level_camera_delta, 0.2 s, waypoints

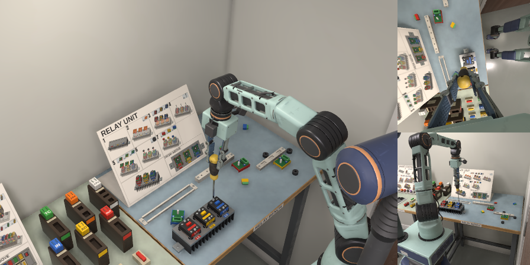R 93 1106 1150, -3 100 -1, 75 1 -66, 31. Base. Camera 1382, 2 65 76, 100 -4 0

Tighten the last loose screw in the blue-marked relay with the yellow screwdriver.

R501500498500448500491
